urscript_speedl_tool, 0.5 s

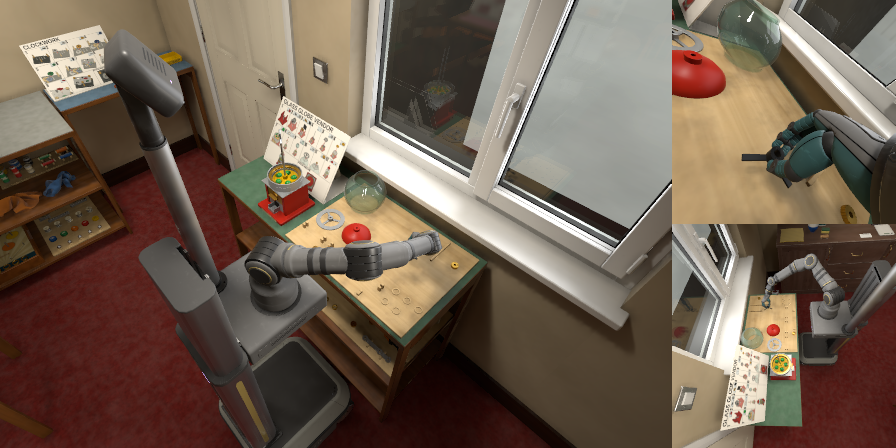R 260 1055 845, -20 98 6, 29 0 96, 13, tips 12 23 104, 20 49 105, 6 48 105. Base. Camera 1920, 0 74 68, 100 0 0

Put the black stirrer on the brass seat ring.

speedl(in_tool([0.231, 0.121, -0.090, 0.00, -0.01, 0.02]), a=5)
rq_move(255)
set_thumb([0.004, 0.005, -0.002])
set_index([-0.001, -0.003, -0.001])
set_middle([-0.001, -0.002, 0.000])
set_base([0.000, 0.000, 0.000])
